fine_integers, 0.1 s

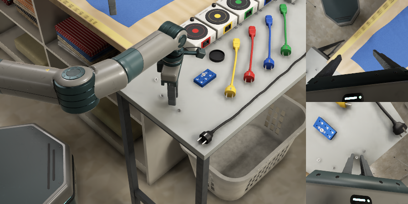R 707 -265 31, 0 0 -100, -33 -94 0, 24. L 550 162 129, 0 0 -100, 0 100 0, 128. Camera 546 -1374 1235, 6 67 -74, 99 -13 -4
70651,-26471,3098,30970,-5248,13,2438,55016,16164,12912,21,-31398,-20,12800

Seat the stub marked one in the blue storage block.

70764,-26491,1882,30959,-5344,4,2438,55040,16152,12893,20,-31405,-18,12800
